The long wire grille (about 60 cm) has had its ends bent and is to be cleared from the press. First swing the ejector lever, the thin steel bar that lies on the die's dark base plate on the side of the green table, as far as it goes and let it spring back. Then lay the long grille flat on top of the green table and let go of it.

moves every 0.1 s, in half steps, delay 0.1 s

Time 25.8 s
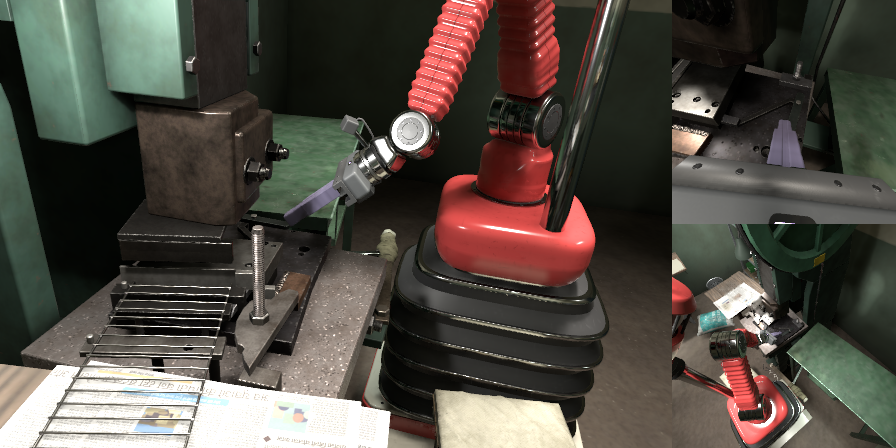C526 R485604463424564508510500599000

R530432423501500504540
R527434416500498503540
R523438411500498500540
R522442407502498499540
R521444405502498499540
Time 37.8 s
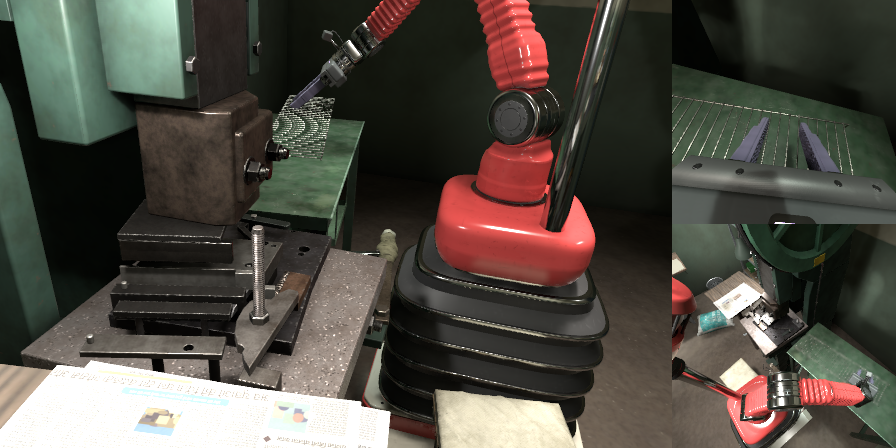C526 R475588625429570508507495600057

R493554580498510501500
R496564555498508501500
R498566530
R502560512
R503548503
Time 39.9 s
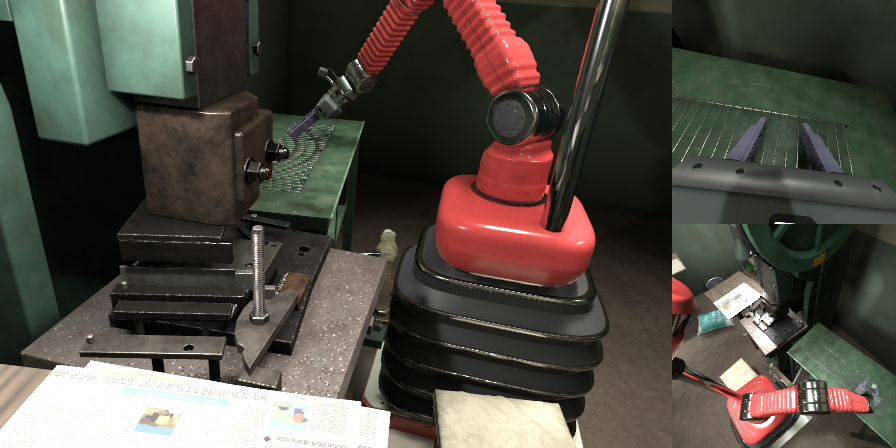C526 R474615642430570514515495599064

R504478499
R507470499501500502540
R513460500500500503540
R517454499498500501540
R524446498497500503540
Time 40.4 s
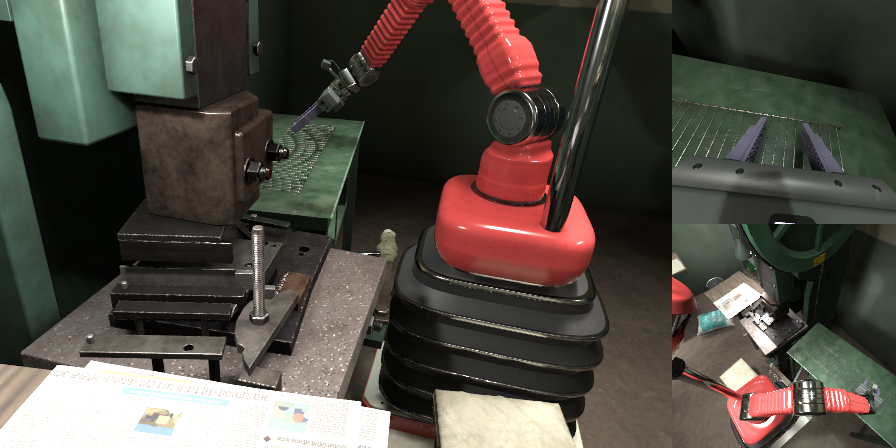C526 R476608642429569514515495599065

R530440496498498504540
R539434494497498505540
R543432493495500507540
R544440490495500507500
R538450490497500505500
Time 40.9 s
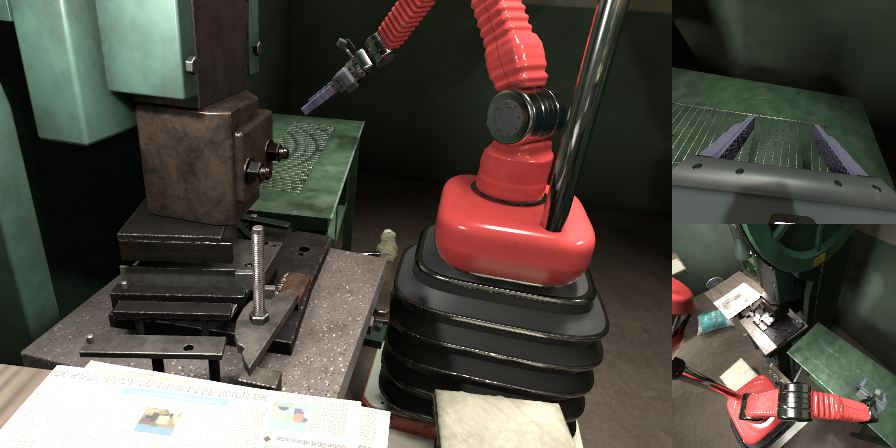C526 R485591640426566512515498599110

R528464490498500504500
R519474495
R510488497
hold
R500498500
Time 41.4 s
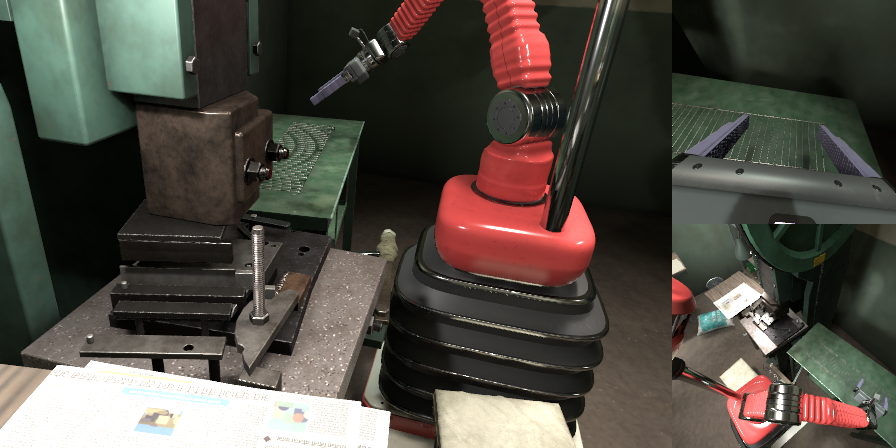C526 R491584639424564512515500599128

hold
hold
hold
hold
hold
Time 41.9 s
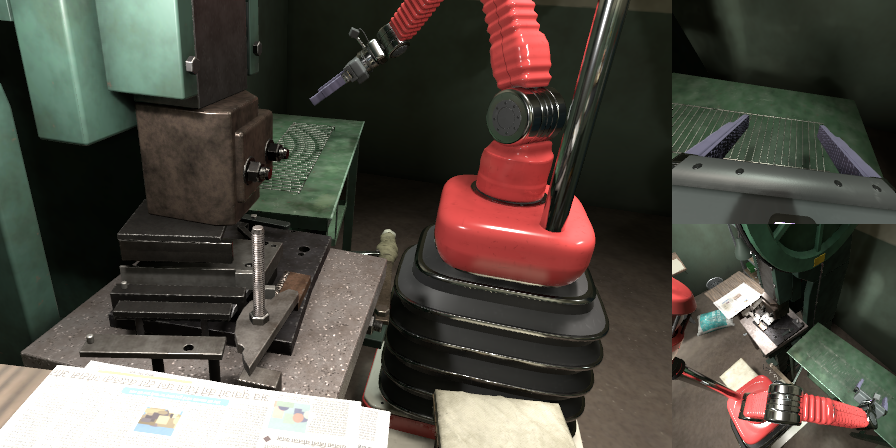C526 R491584639424564511515500599128

hold
hold
hold
hold
hold
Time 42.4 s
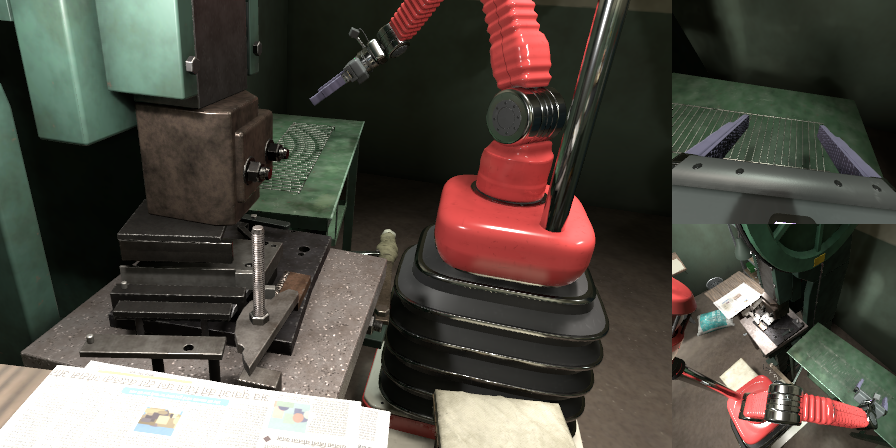C526 R491584639424564511515500599128

done
